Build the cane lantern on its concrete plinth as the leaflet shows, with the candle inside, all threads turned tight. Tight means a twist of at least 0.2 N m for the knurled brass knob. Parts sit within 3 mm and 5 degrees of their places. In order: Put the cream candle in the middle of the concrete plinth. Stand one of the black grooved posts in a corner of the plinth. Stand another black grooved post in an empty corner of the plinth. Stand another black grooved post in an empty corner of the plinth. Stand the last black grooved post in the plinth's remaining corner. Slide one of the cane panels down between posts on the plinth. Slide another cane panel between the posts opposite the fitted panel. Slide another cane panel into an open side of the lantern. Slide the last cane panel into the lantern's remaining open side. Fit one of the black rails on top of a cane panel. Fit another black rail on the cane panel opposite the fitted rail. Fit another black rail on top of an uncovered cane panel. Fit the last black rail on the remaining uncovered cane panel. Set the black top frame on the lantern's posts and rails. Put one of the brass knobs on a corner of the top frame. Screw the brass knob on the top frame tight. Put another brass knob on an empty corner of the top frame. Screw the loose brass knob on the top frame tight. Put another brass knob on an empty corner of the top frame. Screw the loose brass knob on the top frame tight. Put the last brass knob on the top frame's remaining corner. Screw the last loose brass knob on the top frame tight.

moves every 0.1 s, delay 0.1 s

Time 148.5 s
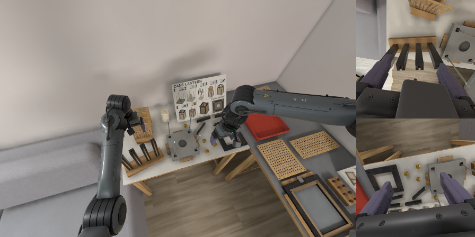C555 R554656328500600500404500472094e611558292 L444654338500600500596500528094e448621251 E484555

hold
B501500503
B503502510
B507503521
B511505532
B514507541
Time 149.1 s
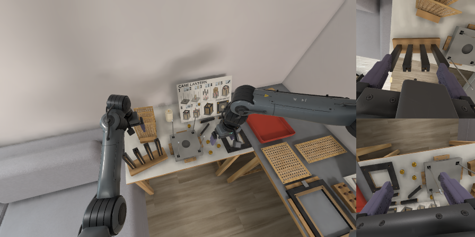C555 R552657328500600500404500473094e610559290 L442655338500600500596500527094e447622251 E484555

B516508550
B519509558
B521510565
B523512570
B524513574
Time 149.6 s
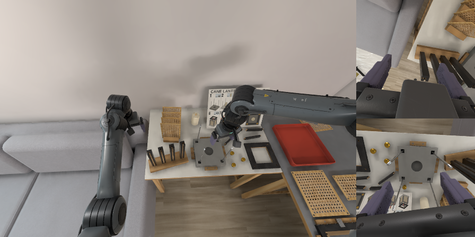C555 R556664328500600500404500473094e612566292 L446662339500600500596500527094e449629251 E484555

B524513577
B525513579
B525513578
B525513576
B524512573
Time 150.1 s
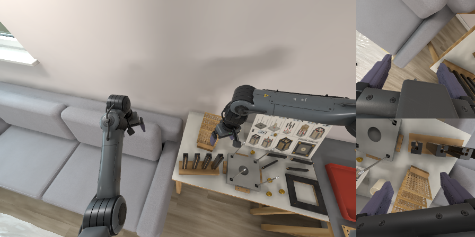C555 R548659331500600500405500469094e610561293 L438656337500600500595500531094e448624250 E484555

B522512570
B520511564
B518509556
B516507548
B513506540
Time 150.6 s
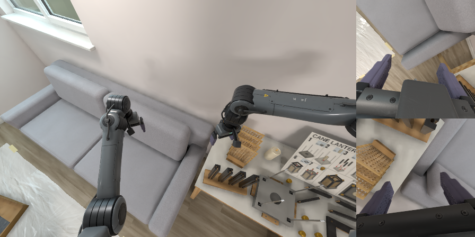C555 R555658327500600500404500473094e612560290 L445656338500600500596500527094e449623250 E484555

B510505531
B507503520
B503501509
hold
hold
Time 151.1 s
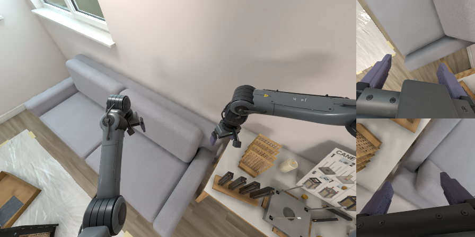C555 R554657328500600500404500472094e611559292 L444655338500600500596500528094e449622250 E484555

hold
hold
L500500500 E497500
E480500
E452500
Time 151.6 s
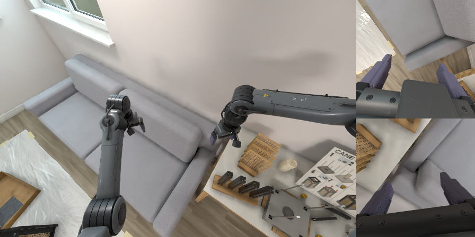C555 R554657328500600500404500471094e611559293 L444655337500600500596500529094e448622250 E483555

E419500
E389500
E367499
E354499
E353499
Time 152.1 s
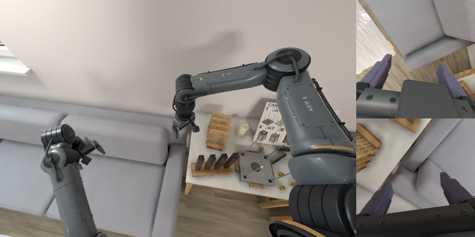C555 R504660341500600500426500433094e571562334 L401658301500600500574500568094e443625224 E454555

E364500
E386500
E417500
E452500
hold
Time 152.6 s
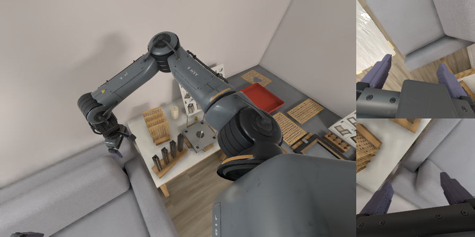C555 R436660324500600500485500401094e493562360 L381658228500600500515500599094e462625195 E417555

hold
hold
hold
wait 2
R504502508500498500488
R509505518500497500500
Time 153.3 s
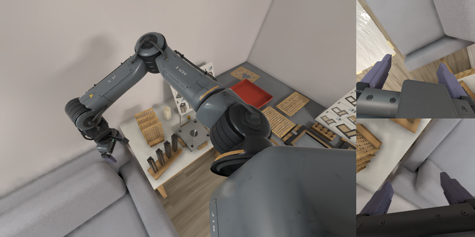C555 R427665317500600500492500400094e480567358 L379663217500600500507500600094e462630191 E414555

R516508531500495500500
R521511542500492500500
R524513549500491500500
R526514551500490500500e537506519
R526514552500490500500
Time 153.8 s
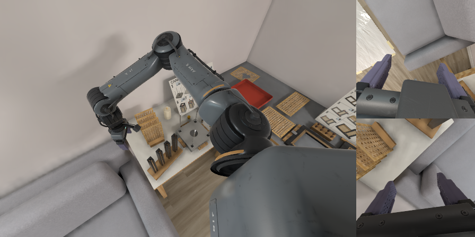C555 R436670335500600500504500400082e495570367 L379663217500600500507500600094e462630191 E414555

R526514552500490500500
R527515552501490500500
R526514552501490500500
R526514552500490500500
R526514552500490500500
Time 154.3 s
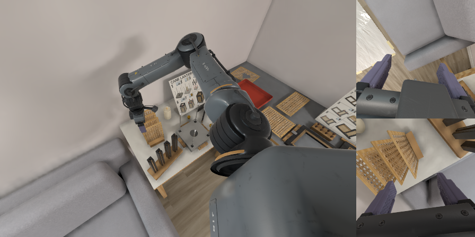C555 R451678364500600500524500403082e515575375 L379663217500600500507500600094e462630191 E414555

R527514552500490500500
R526515552501490500500
R525517552501491500500
R525519551500491500500
R524523549500491500500
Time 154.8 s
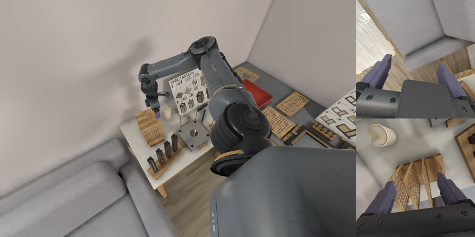C555 R464685390500600500540500408082e526579376 L379663217500600500507500600094e462630191 E414555

R523525546501491501500
R519523539501492501500e491512498
R516520532501494500500
R511516522500496500500
R506510515500497500500
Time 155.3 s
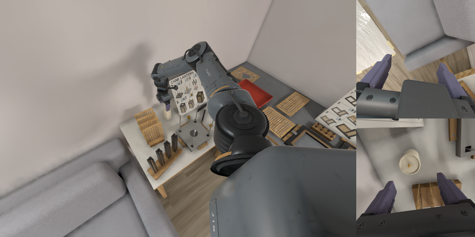C555 R477699416500600500555500416082e521584376 L379663217500600500507500600094e462630191 E414555

R503505508
hold
R500500500
hold
R500501500
R500509499
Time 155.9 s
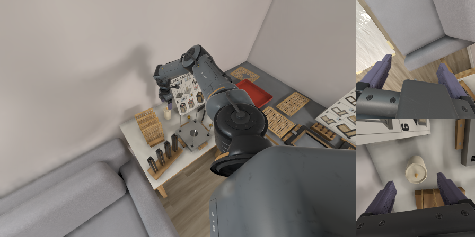C555 R479701420500600500557500418082e519586375 L379663217500600500507500600094e462630191 E414555

R500517498
R501524498
R500527500
R500528500501500501500
R500527500
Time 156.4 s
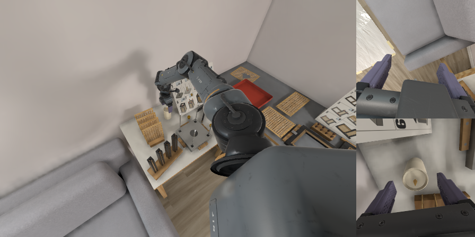C555 R479711420501600500557499418082e513592373 L379663217500600500507500600094e462630191 E414555

R500523500
R499518500500500500500
R500509500
hold
hold
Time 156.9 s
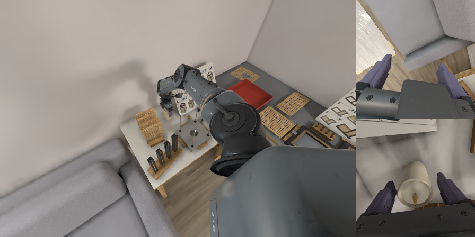C555 R479722420500600500557500418082e509601369 L379663217500600500507500600094e462630191 E414555

R500500500500500500493
hold
hold
hold
hold
R500500500500500500493
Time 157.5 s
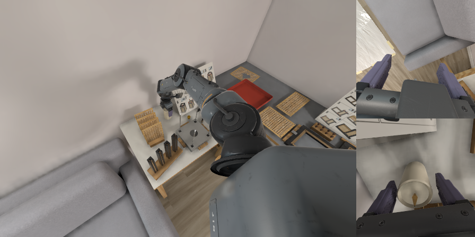C555 R479722420500600500557500418075e509601369 L379663217500600500507500600094e462630191 E414555

hold
R500500500500500500493
hold
R500500500500500500493
hold
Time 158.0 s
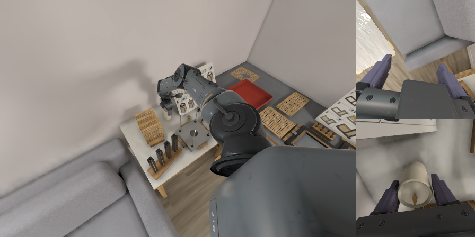C555 R479722420500600500557500418061e509601369 L379663217500600500507500600094e462630191 E414555

R500500500500500500493
hold
hold
R500500500500500500504
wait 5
R500491500
R501482500
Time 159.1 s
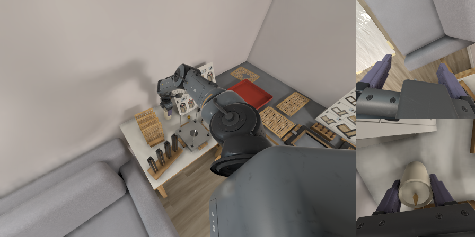C555 R479722420500600500557500418055e509601369 L379663217500600500507500600094e462630191 E414555

R506476497500499500500
R514474489500498500500
R525471479500496500500
R533468471499495500500
R536467468499495500500
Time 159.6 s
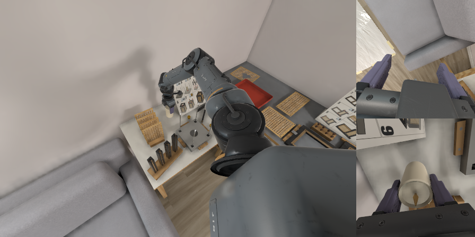C555 R485709415500600501560501420055e524586376 L379663217500600500507500600094e462630191 E414555

R537468467499494500500
R539476466499493500500e558485492
R542485464499494500500e554488488
R544493461499494500500e547489486
R544499462500493499500e539487486
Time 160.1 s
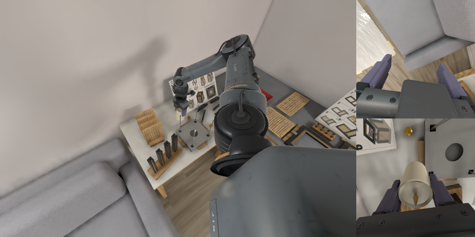C555 R506695396499600501568501427055e557575373 L379663217500600500507500600094e462630191 E414555

R538506467500494500500e528491488
R531514473499495500500e518494492
R524523480
R515529487500498500500
R509526492
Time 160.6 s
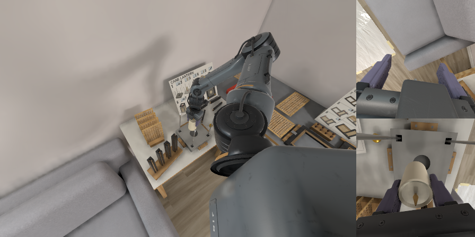C555 R525701379500600500575500434055e570572369 L379663217500600500507500600094e462630191 E414555

R506517495500499500500
R503508499
R501502500
hold
hold
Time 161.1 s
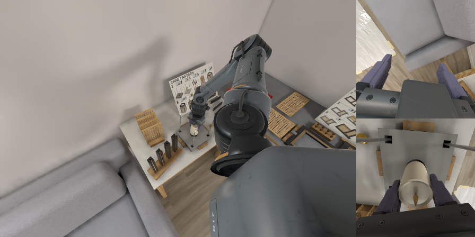C555 R528710377500600500576500435055e565575371 L379663217500600500507500600094e462630191 E414555

R500500500
R500502500e494499502
R499504500
R499505500
R500505500
R500505500
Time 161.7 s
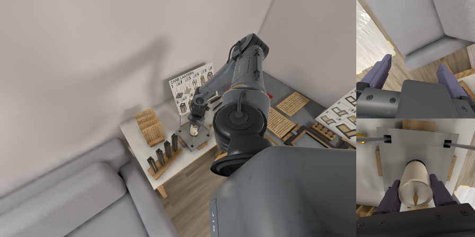C555 R528711377500600500576500435055e563575372 L379663217500600500507500600094e462630191 E414555

R500505500e489501503
R500505500
R500505500
R501505500
R500506500
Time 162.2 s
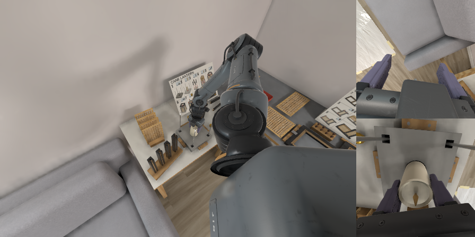C555 R528714377500600500576500435055e559575373 L379663217500600500507500600094e462630191 E414555

R500505501
R500505501
R500500500
hold
hold
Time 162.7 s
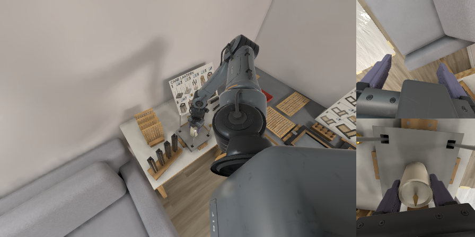C555 R528716377500600500576500435056e557576374 L379663217500600500507500600094e462630191 E414555

hold
hold
hold
R500500500500500500517
hold
R501500500
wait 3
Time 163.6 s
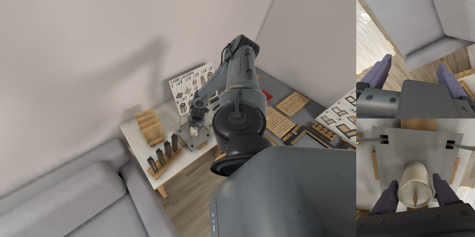C555 R528716377500600500576500435072e557576374 L379663217500600500507500600094e462630191 E414555

R500498500
R500488500
R500476500e516484494
R500464500
R500455500
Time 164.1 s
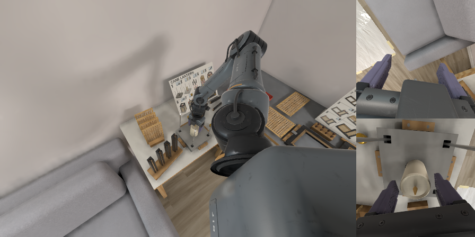C555 R528708376500600500576500435073e561572372 L379663217500600500507500600094e462630191 E414555

R500451500
R500451500e529477482
R500451500e525478482
R500451500e523478481
R500453500e518480482
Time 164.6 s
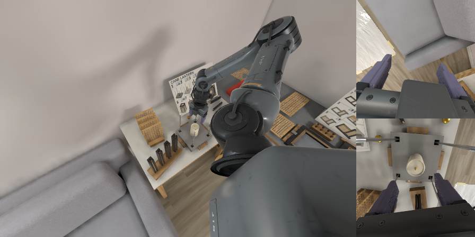C555 R528681377500600500576500435073e577559363 L379663217500600500507500600094e462630191 E414555

R500458500e514482484
R500468500e510487488
R500478499
R500489499
hold
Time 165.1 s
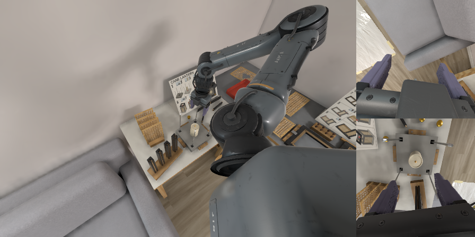C555 R529664377500600500576500435073e584550355 L379663217500600500507500600094e462630191 E414555

hold
hold
B501502496
B503508485
B506516470
B509523456
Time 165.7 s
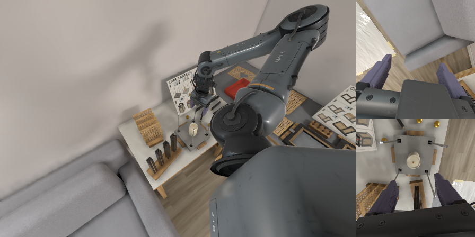C555 R530663376500600500575500434073e584550355 L378663218500600500509500600094e462630191 E414555

B511528445
B513533436
B515536431
B515536429
B515535430
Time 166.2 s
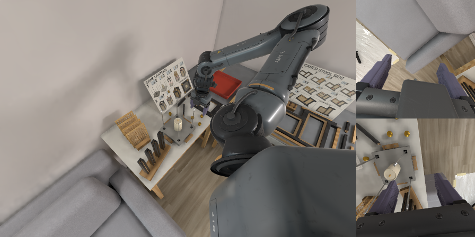C555 R530659375500600500575500434073e583546356 L378660219500600500510500600094e462626191 E414555

B514533436
B512529444
R499500500 B509523455
B506516467
B503509482
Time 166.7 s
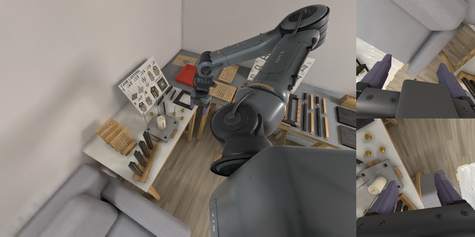C555 R530655378500600500575500434073e584542357 L378655221500600500509500600094e462622193 E414555

hold
hold
hold
hold
hold
hold
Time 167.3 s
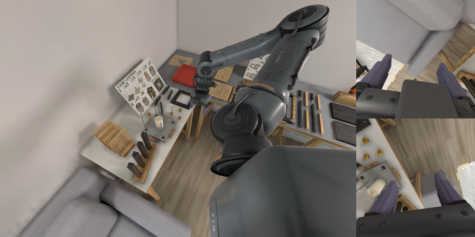C555 R529657376500600500577500436073e585544355 L381657216500600500507500600094e464624190 E414555

R500499500 L500502500
Re502503497 L500506500e500506500
Re503506496 L500509500e500510500
Re503507495 L500510500e500512500
Re503507495 L500512500e500512500
Re504509494 L500515500e500515500
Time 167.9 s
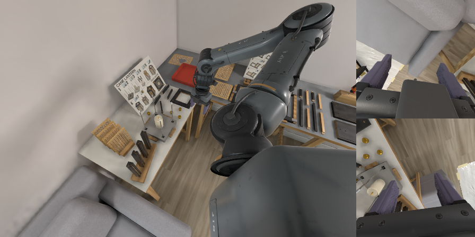C555 R529659375500600500576500436073e586548352 L380663215500600500507500600094e464630189 E414555

Re504510493 L500517500e500518500
Re504511492 L500519500e500519500
Re504512492 L500519500e500519500
Re504512492 L500520500e500520500
Re503513492 L500521500e500521500
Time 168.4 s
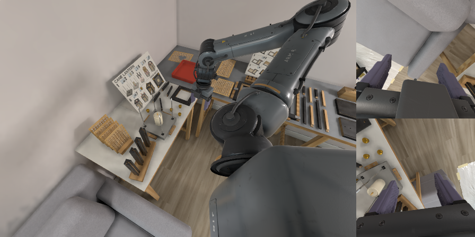C554 R525644378500600500577500437073e585539352 L379658216500600500506500600094e462625191 E414555

Re503513492 L500521500e500521500
Re503513492 L500521500e500521500
Re503513492 L500520500e500521500
Re502513493 L500518500e500519500
Re502511494 L500516500e500517500
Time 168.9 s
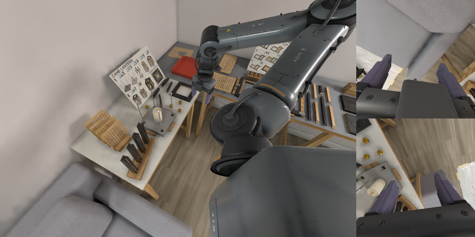C555 R528634375500600500577500436073e589535344 L380659215500600500507500600094e463626189 E414555

Re501509495 L500514500e500515500
R500501500e501508496 L500513500e500512500
Re500507497 L500511500e500510500
L500508500e500507500
L500504500e500505500
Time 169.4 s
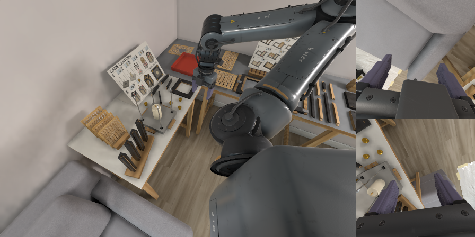C555 R532627376500600500576500435073e593534342 L382660217500600500508500600094e465627190 E414555

hold
hold
R498501500500500500493
R491502497500498500500 L500501500
R481503493500497500500
